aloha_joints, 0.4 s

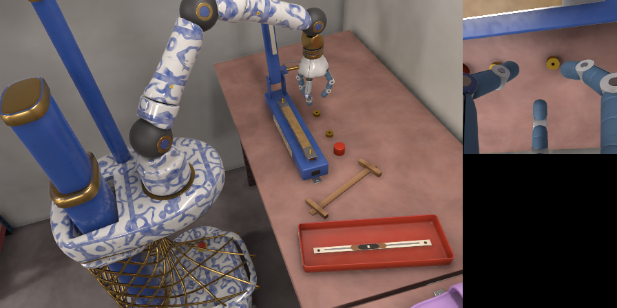R joints -33 40 -31 83 21 63 -51, 576 110 890, 0 -1 -100, 67 75 -1, 53, tips 0 -34 147, 30 17 147, -30 18 147. Torso joints 459. Camera 130 -788 1662, 11 70 -71, 94 -30 -15
[-0.567, 0.696, -0.547, 1.450, 0.374, 1.104, -0.888, 0.37, 0.000, -0.034, 0.147, 0.030, 0.017, 0.147, -0.030, 0.018, 0.147, 0.459]

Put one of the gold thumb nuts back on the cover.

[-0.523, 0.764, -0.476, 1.369, 0.363, 1.092, -1.150, 0.37, 0.000, -0.034, 0.147, 0.029, 0.017, 0.147, -0.030, 0.018, 0.147, 0.459]
